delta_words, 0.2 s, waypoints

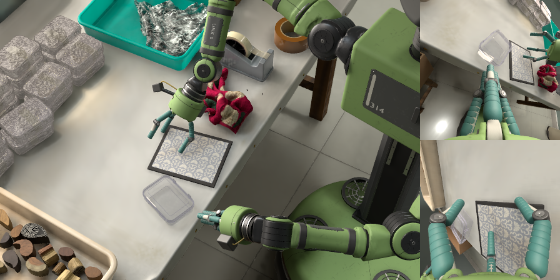R -166 1389 1030, -54 70 -46, -17 45 88, 95. L -53 1339 760, -70 53 48, -13 -76 64, 6. Camera 1423, -2 80 59, 100 3 0

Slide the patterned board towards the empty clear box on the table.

R right 5 down 4 near 4 tipnear 1 tipright 1 close 1 L right 0 open 2
